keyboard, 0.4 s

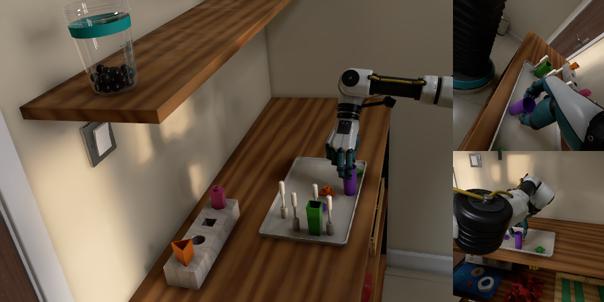R 241 679 1112, 1 100 0, -47 0 -88, 32, tips 15 22 125, 24 70 125, 6 69 126, -10 40 66, -21 39 59. Base. Camera 758, -6 46 89, 99 14 0

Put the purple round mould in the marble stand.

> r25 x17 thumb 1 11 -3 index 0 -2 0 middle 0 -1 -1 ring 0 0 -2 little 0 0 -1
